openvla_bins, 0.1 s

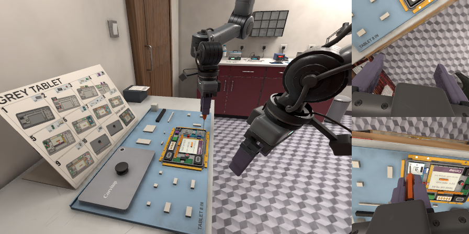R 113 -27 641, 1 88 47, 8 47 -88, 16. L 170 92 372, -15 74 65, 82 -28 50, 94. Base. Camera 395, -1 -88 -47

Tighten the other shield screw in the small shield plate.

128 128 128 128 128 128 40 128 128 128 128 128 128 254 128 128 128
